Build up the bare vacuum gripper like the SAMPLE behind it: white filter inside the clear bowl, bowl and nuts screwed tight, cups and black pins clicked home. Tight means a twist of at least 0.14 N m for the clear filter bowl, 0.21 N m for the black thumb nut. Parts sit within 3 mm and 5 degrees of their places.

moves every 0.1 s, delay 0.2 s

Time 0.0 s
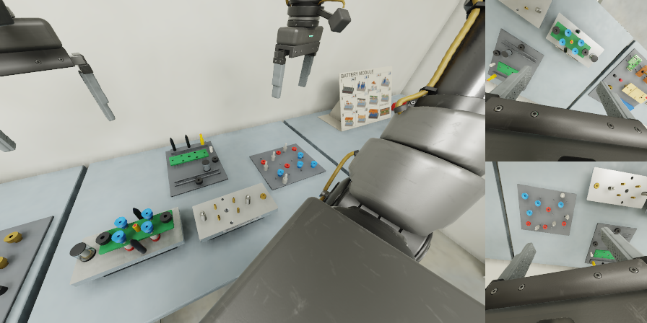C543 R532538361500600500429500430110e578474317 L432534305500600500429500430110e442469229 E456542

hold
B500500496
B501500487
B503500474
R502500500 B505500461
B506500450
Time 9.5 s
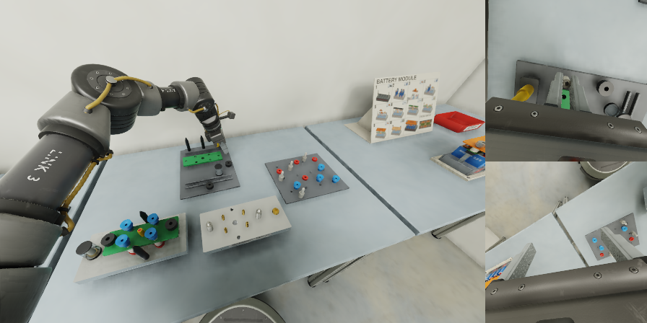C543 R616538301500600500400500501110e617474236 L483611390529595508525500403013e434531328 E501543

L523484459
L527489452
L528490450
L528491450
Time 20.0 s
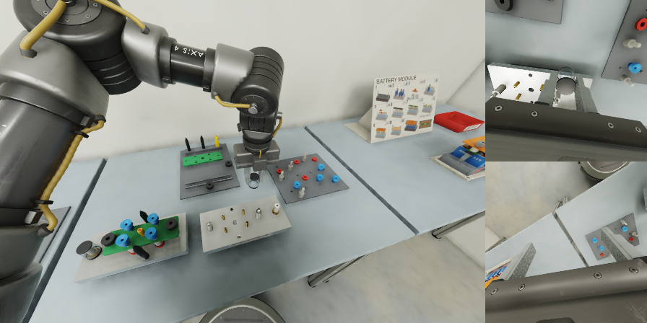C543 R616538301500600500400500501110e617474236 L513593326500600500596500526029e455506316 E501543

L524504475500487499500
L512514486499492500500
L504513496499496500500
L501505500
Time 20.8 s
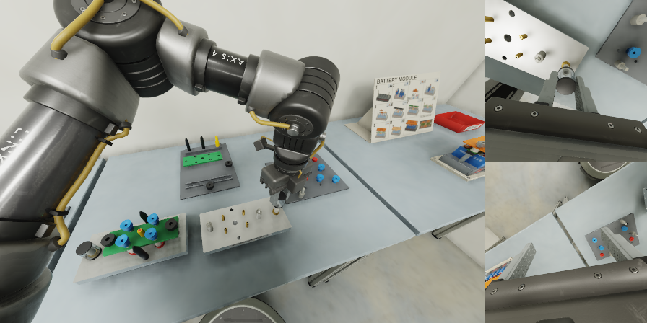C543 R616538301500600500400500501110e617474237 L525594314500600500587500549029e466507313 E501543

L499504501
L499508500
L500512500
L500515500
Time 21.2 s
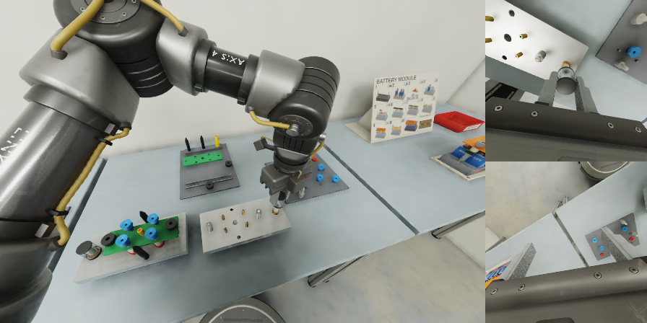C543 R616538301500600500400500501110e617474236 L525596314500600500587500549029e466508314 E501543

L500515500
L500514500
L499511500
L499508500
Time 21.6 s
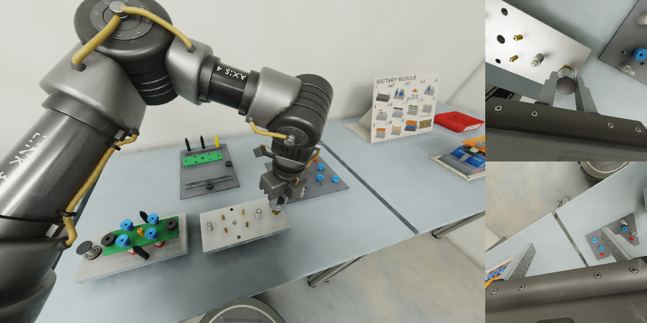C543 R616538301500600500400500501110e617474236 L525602314500600500587500549029e467512316 E501543

hold
hold
L500500500
hold
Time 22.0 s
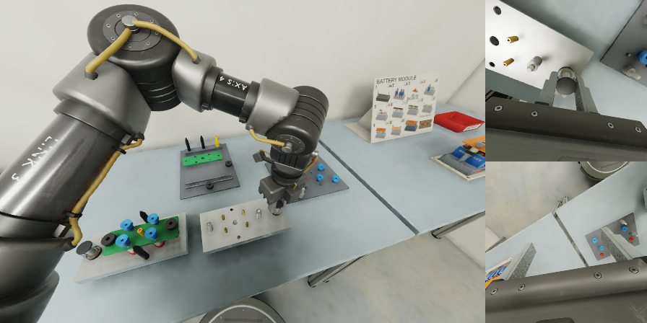C543 R616538301500600500400500501110e617474236 L525604314500600500587500549029e467514316 E501543

L500500500500503500500
L500500500500521500500
L500500500500541500500
L500500500500550500500e502487492
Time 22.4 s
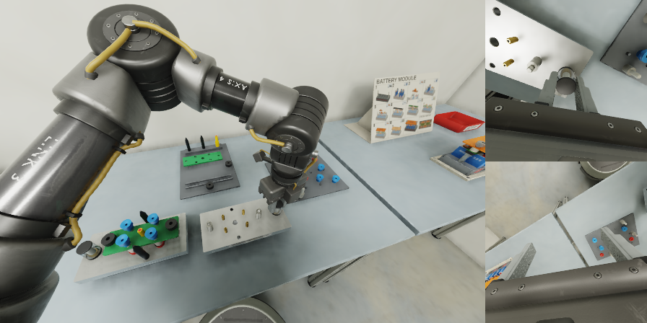C543 R616538301500600500400500501110e617474236 L525604314500600500595500530029e467513316 E501543

L500500500500552500500
L500500500500553500500
L500500500500553500500
L500500500500553500500
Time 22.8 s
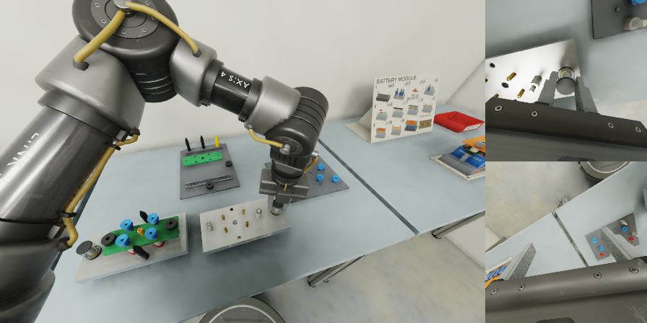C543 R616538301500600500400500501110e617474236 L525604314500600500590500456029e468508313 E501543

L500500500500552500500
L500500500500552500500e504488491
L499500500500552500500
L499500500500552500500
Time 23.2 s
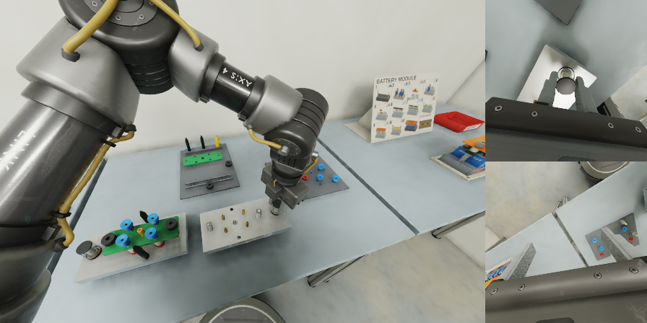C543 R616538301500600500400500502110e617474236 L525605314500600500534500406029e470504310 E501543

L499500500500553500500
L499500500500552500500e505490489
L499500500500553500500
L499500500500552500500e502497497
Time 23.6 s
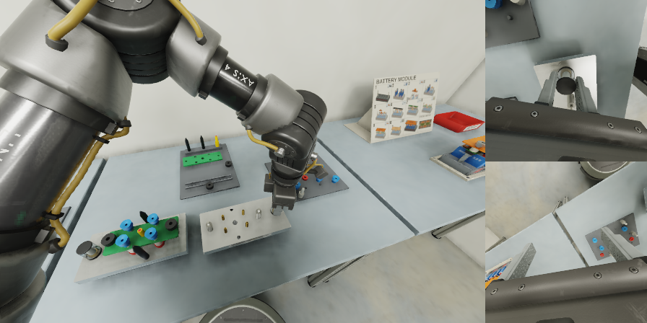C543 R616538301500600500400500501110e617474236 L525605314500600500467500405029e472500305 E501543

L499500500500553500500
L499500501500552500500e499502502
L500500501500552500500
L500500501500552500500e499502502
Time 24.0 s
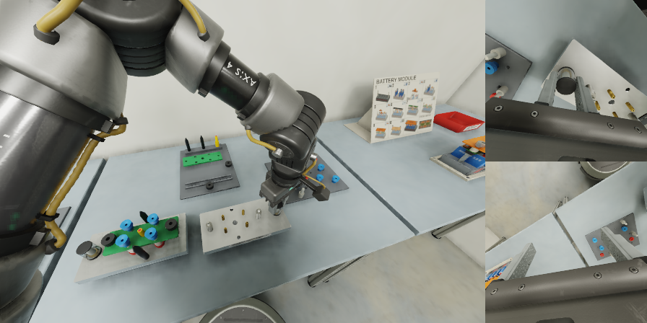C543 R616538301500600500400500501110e617474237 L525605314500600500411500454029e472499304 E501543

L500500501500549500500
L500500501500532500500
L500500501500512500500
hold
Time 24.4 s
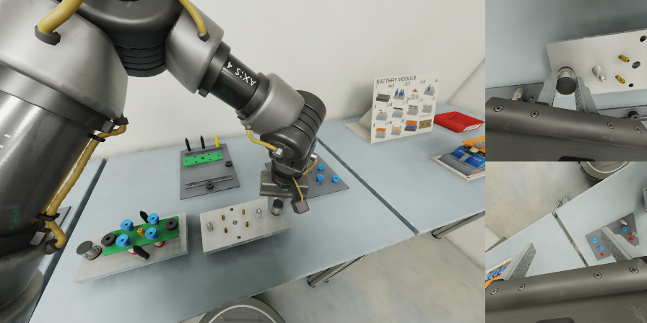C543 R616538301500600500400500502110e617474237 L525605314500600500401500517029e472499304 E501543

hold
L500500501500500500510
L500500501500500500507
hold
hold
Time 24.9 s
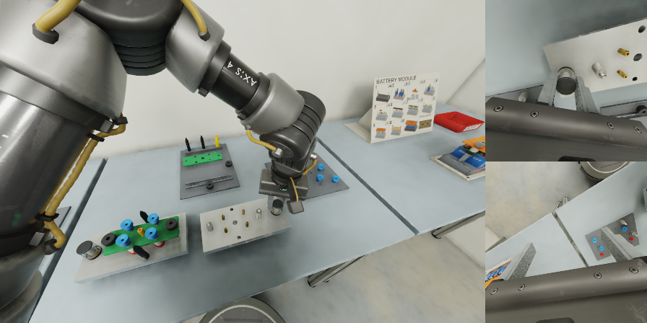C543 R616538301500600500400500501110e617474236 L525605314500600500402500519036e472498304 E501543

L500500499500488500500
L500500499500467500500
L500500500500451500500
L499500501500446500500
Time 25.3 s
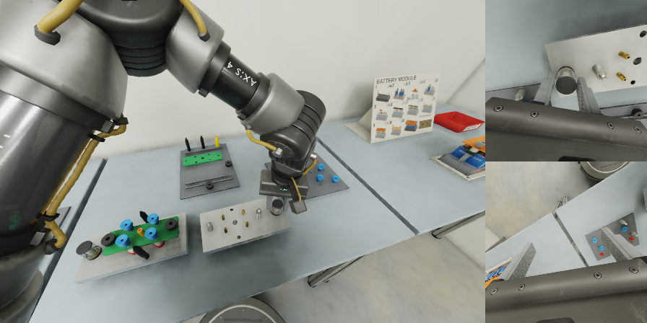C543 R616538301500600500400500501110e617474237 L525605314500600500401500488036e472500305 E501543

L500500500500446500500
L500500499500445500500
L500500500500446500500
L500500500500445500500
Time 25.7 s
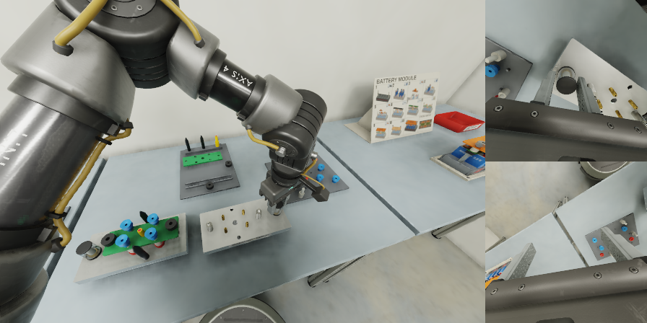C543 R616538301500600500400500501110e617474236 L525605314500600500439500420036e470504310 E501543

L500500500500445500500
L500500500500446500500
L499500500500446500500e498509506
L499500499500446500500
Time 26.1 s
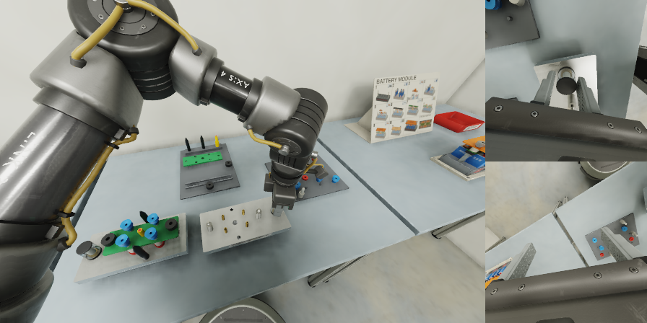C543 R616538301500600500400500501110e617474236 L525605314500600500515500401036e468510314 E501543

L500500499500446500500
L500500500500445500500
L500500501500445501500
L500500500500445501500
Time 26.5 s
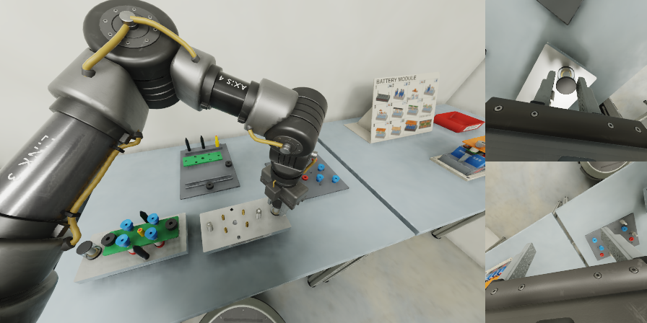C543 R616538301500600500400500501110e617474236 L525605314500600500575500434036e467514316 E501543

L500500499500445500500e500501500
L500500499500446500500e500498499
L499500500500446500500e500498499
L500500500500446500500e500498499
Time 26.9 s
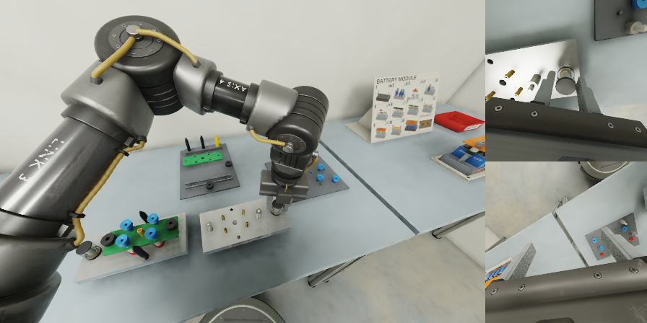C543 R616538301500600500400500501110e617474236 L525605314500600500600500508036e467516317 E501543

L500500500500446500500
L500500500500445500500e501500500
L500500500500445500500e501498499
L500499500500446500500e501498499
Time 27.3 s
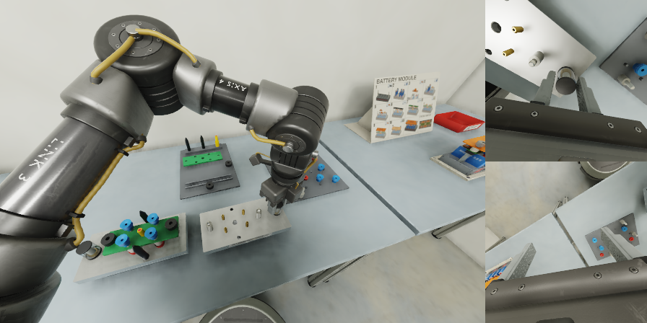C543 R616538301500600500400500502110e617474236 L525605314500600500563500577036e467516317 E501543

L500500499500446500500e500499499
L499500500500446500500
L499500500500445500500e500500500
L500500500500445500500e500499500
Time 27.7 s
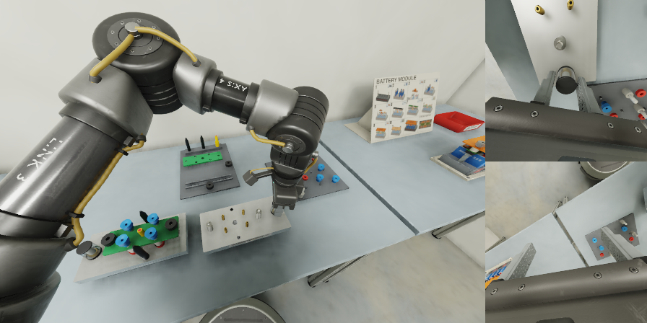C543 R616538301500600500400500501110e617473236 L525605314500600500489500599036e467516317 E501543

L500500500500458500500
L500500500499478500500
hold
hold
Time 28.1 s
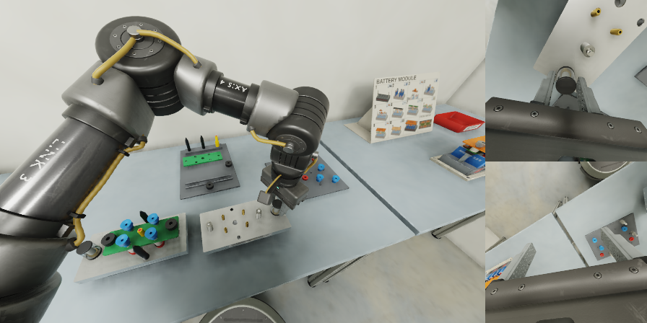C543 R616538301500600500400500501110e617474237 L525605314500600500436500577036e467517318 E501543

L500500500501501500464
hold
L500499499500500500500
hold
